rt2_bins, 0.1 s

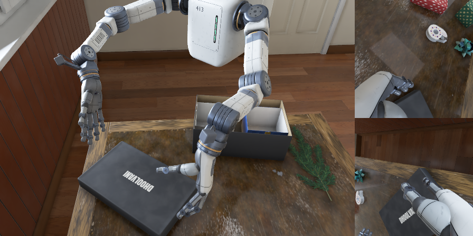R 622 35 189, -1 99 -17, 57 -13 -81, 49, tips 68 88 87, 35 146 93, 6 157 98, -23 148 94, -50 124 82. L 666 336 145, 59 -59 -54, -18 -76 63, 96, tips 15 12 123, 21 -106 124, 4 -107 125, -13 -107 122, -28 -104 102. Camera 960 618 732, -57 -51 -65, -66 75 0

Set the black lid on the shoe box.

0 129 128 128 128 128 128 124 128 128 128 128 128 128 128 128 128 128 128 128 128 128 128 119 131 130 111 127 120 0 128 128 128 128 128 128 128 128 128 128 128 128 128 128 128
